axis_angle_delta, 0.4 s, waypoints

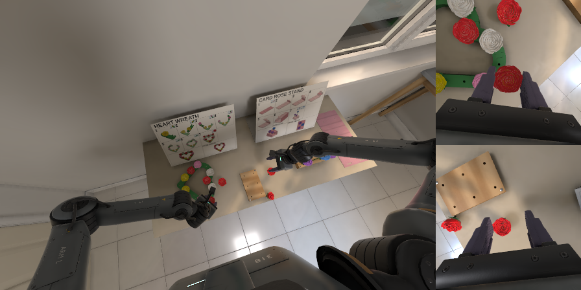R 317 -344 107, 7 29 -95, 97 -24 0, 57. L 232 17 83, 18 -26 -95, -83 -56 0, 44. Base. Camera 214 -16 893, 35 -10 -93, -28 -96 0

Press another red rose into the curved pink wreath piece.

right position: 0.0 0.0 0.0
left position: 2.5 0.1 -2.5; rotation: 0.18 0.62 -0.76 0.7; gripper: 3.4
base: 0.0 0.0 0.0
